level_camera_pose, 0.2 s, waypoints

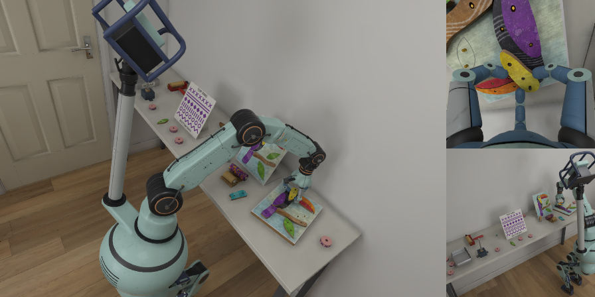R 469 935 867, 0 100 -1, 9 1 100, 41, tips 0 -31 133, 26 14 132, -23 12 132. Base. Camera 981, 9 63 77, 99 -15 0
R617734467500600499509501600041t500500500i500500500m500500500 B500500500

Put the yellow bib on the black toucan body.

R617734467503600500510499599026t500502499i494497498m504502499
